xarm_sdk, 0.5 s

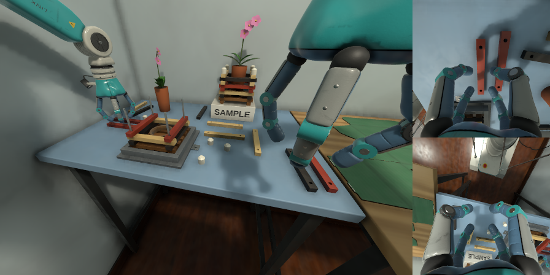R 301 -59 164, 1 0 -100, 50 86 1, 44, tips 0 -28 123, 28 0 123, 0 29 123, -28 0 123. L 535 411 45, 0 0 -100, 72 69 0, 44, tips 0 29 123, 28 0 123, 0 -28 123, -28 0 123. Base. Head 12 33. Camera 164 19 246, 82 18 -54, 22 -98 0
right.set_servo_cartesian([300.6, -59.0, 164.2, 179.5, 0.3, 149.7])
right.set_gripper_position(293)
right.move_thumb(0.0, -28.3, 123.3)
right.move_index(28.2, 0.0, 122.7)
right.move_middle(0.0, 28.6, 123.1)
right.move_ring(-28.3, 0.0, 123.0)
left.set_servo_cartesian([535.0, 410.6, 44.9, -179.9, 0.2, 133.6])
left.set_gripper_position(294)
left.move_thumb(0.0, 28.8, 123.0)
left.move_index(28.3, 0.0, 122.8)
left.move_middle(0.0, -28.3, 123.1)
left.move_ring(-28.3, 0.0, 123.2)
base.move(0.0, 0.0, 0.0)
head.move(12.5, 32.9)

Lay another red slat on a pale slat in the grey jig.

right.set_servo_cartesian([300.7, -58.8, 164.1, 179.5, 0.3, 149.7])
right.set_gripper_position(294)
right.move_index(28.8, 0.0, 122.7)
right.move_middle(0.0, 28.9, 123.2)
right.move_ring(-28.6, 0.0, 123.1)
left.set_servo_cartesian([534.2, 414.3, 17.3, -179.9, 0.2, 133.5])
left.set_gripper_position(297)
left.move_thumb(0.0, 28.1, 122.6)
left.move_index(28.6, 0.0, 122.4)
left.move_middle(0.0, -27.9, 122.5)
left.move_ring(-27.9, 0.0, 122.6)
head.move(12.4, 32.9)
